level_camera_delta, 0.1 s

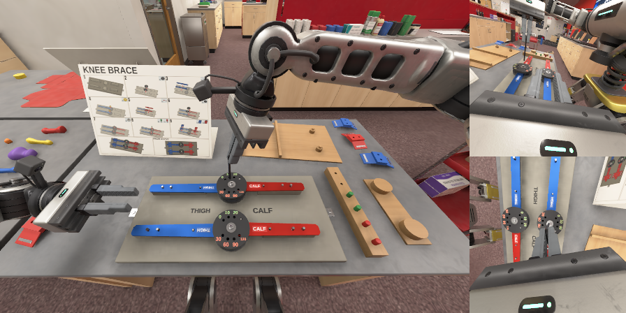R -4 258 241, -26 96 -7, -30 -1 95, 4. L -214 285 150, 100 0 0, 0 0 -100, 23. Base. Head 0 47. Camera 427, 0 73 68, 100 0 0

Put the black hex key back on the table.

R467491477502460496496 L513500501500500500500 B500500500
